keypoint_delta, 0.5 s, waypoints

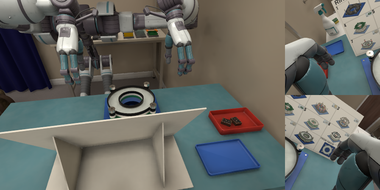R -248 286 542, 0 100 0, 5 0 -100, 86, tips 21 5 153, 34 111 154, 9 111 154. L 127 286 597, -1 100 -1, -39 0 92, 86, tips 21 -5 153, 33 -112 155, 9 -111 154. Base. Camera 482, -1 59 81, 100 2 0

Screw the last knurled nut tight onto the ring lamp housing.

R501501499499499505499499496t500500500i500500500m500500500 L499501498500500506503501497t500500500i500500500 B500500500
